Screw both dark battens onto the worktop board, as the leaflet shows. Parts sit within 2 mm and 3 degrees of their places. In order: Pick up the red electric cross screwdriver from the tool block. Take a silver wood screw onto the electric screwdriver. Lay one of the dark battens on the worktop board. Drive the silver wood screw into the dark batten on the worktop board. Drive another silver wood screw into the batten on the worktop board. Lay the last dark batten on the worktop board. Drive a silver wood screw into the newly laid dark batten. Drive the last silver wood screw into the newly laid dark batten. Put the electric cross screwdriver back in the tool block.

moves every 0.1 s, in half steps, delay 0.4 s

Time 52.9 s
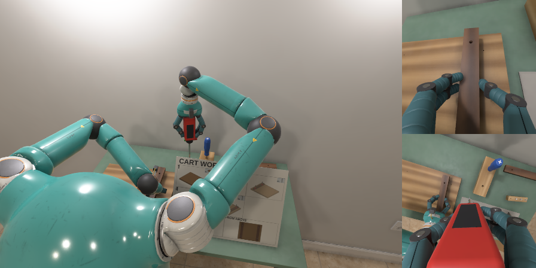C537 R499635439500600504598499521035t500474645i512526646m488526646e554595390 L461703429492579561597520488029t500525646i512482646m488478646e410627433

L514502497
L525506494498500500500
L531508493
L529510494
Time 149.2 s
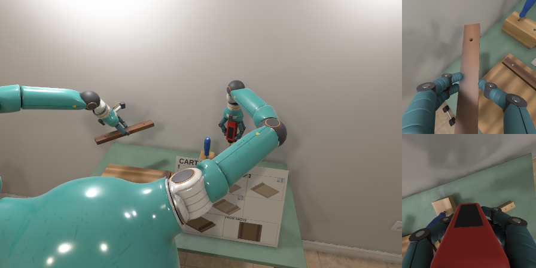C537 R545662477502600502592499461035t500474645i512526646m488527646e565606404 L424656468527585545562520425029t500524645i512481647m488476646e356583394

L484570443500462500500
L484568443500462500500
L484568443500462500500
L483570445500462502500
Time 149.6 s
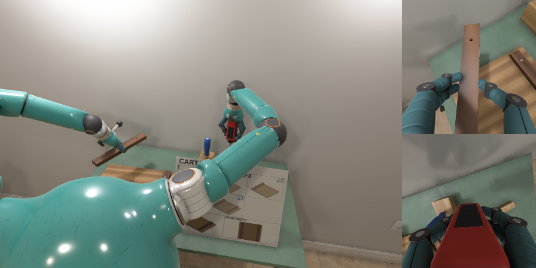C537 R545662477502600502592499461035t500474645i512526646m488527646e565606404 L421671455513585551580521444029t500524645i512481647m488476646e358581393

L485568448500464502500
L488564452502468500500
L491556467500478500500
L495542485500490500500e514534511
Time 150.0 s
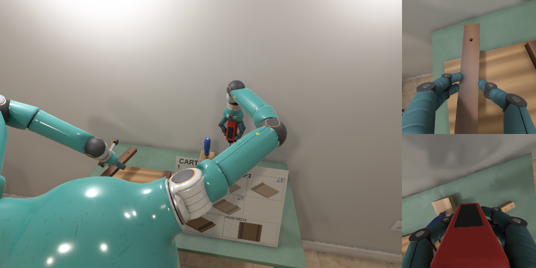C537 R545662477502600502592499461035t500474645i512526646m488527646e565606404 L417687443499585553593521469029t500524645i512481647m488476646e360590398

L497524495e511514506
Le504504501
hold
hold
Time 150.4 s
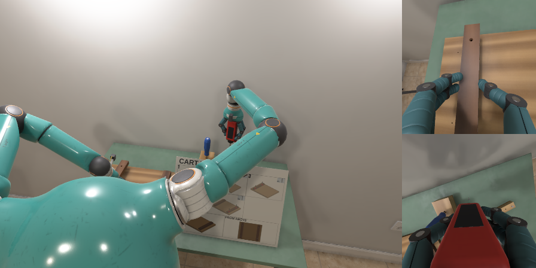C537 R545662477502600502592499461035t500474645i512526646m488527646e565606404 L414700435488585552597521488029t500524645i512481647m488476646e363602403

L482504500
L464508504502498500500
L454510504
L454510504502500500500
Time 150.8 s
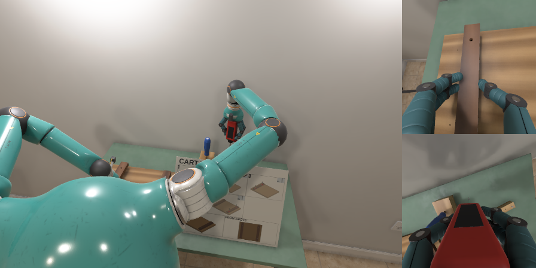C537 R545662477502600502592499461035t500474645i512526646m488527646e565606404 L414702435488584552597521488029t500524645i512481647m488476646e365604403

L469510503
L484514500
L494508501
hold
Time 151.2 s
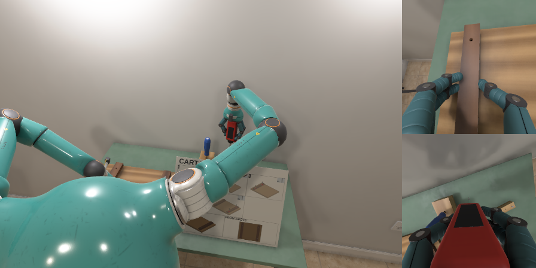C537 R545662477502600502592499461035t500474645i512526646m488527646e565606404 L406704435487584553597522489029t500524645i512481647m488476646e359605402

hold
hold
L500500500
L500504500502500498500
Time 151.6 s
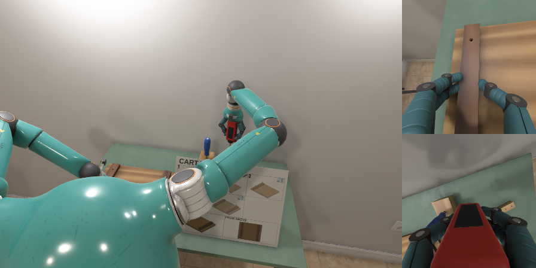C537 R545662477502600502592499461035t500474645i512526646m488527646e565606404 L403706436487584553597522489029t500524645i512481647m488476646e356606400

L500508498
L500510498502500500500
L500510500
L500510500t500486496i500514495m500512497
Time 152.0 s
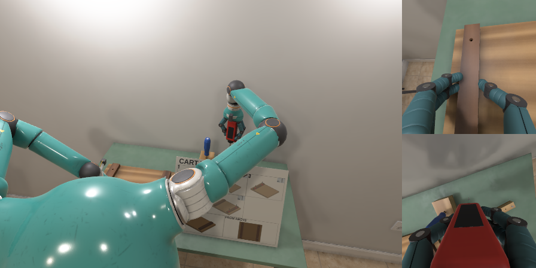C537 R545662477502600502592499461035t500474645i512526646m488527646e565606404 L403706436487583554597522489029t500524645i512481647m488476646e356606400

L500512500
hold
L498510498
hold
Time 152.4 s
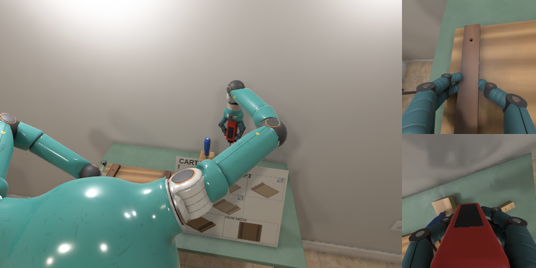C537 R545662477502600502592499461035t500474645i512526646m488527646e565606404 L403707436487582555597522490028t500523645i512480647m488476646e356608401

L498508500
hold
hold
R487488487500498500500
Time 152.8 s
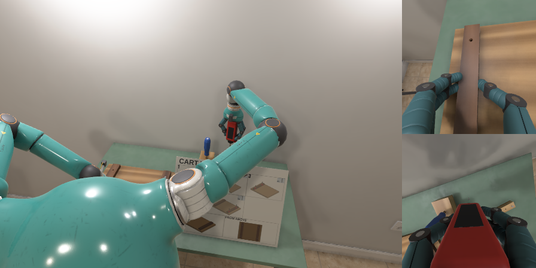C537 R545663477502600502592499461035t500474645i512526646m488527646e565606404 L403707436487582555597522490028t500523645i512480647m488476646e356609401

R472478471500496500500
R455468453500492500500
R442460440500490500500
R435456434500488500500
R431458433500488500500
R424460438500488502500
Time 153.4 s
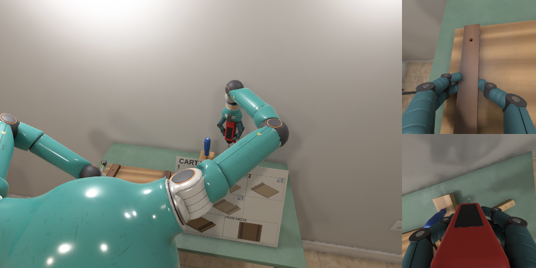C537 R542661474502600502593499462035t500474645i512526646m488527646e566605402 L403707436487582555597522490028t500523645i512480647m488476646e356608401

R416464443498488502500 L498510500
R410472452498488502500
R404480462498486500500
R397486475500486500500e460500551
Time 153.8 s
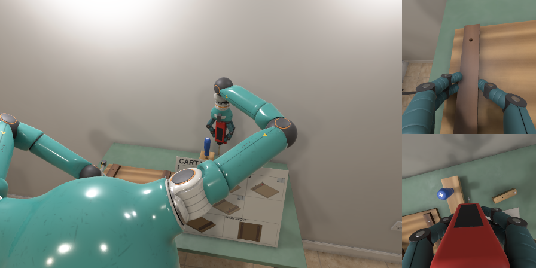C537 R529652460503600503595498470035t500474645i512526646m488527646e569600397 L403707436487582555597522490028t500523645i512480647m488476646e356608401

R395494485500488502500
R395502495500488502500 Lt500488497i500516494m500513496
R395508503498488500500
R394510507500488500500
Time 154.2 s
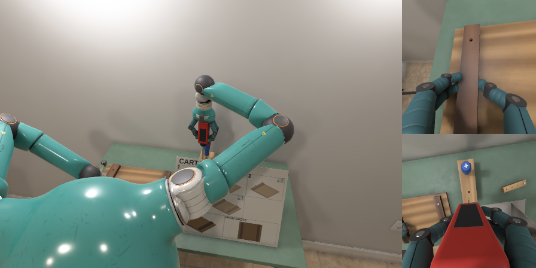C537 R510646449502600502598498480035t500474645i512526646m488527646e566599401 L403707436487582555597522490028t500523645i512480647m488476646e356609401

R393512509500488502500
R395512512500490502500e415508551
R395512512500490500500e410504544
R395514512502488500500e407506539
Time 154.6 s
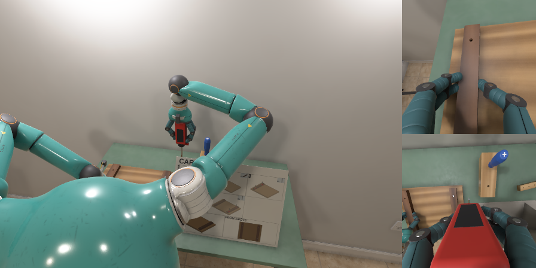C537 R484647447502600502599498490035t500474645i512526646m488527646e548602418 L403707436487582555597522490028t500523645i512480647m488476646e356608401

R395514510502488500500
R397514510500488500500
R397510512500488502500 L498508500
R395512512500488502500
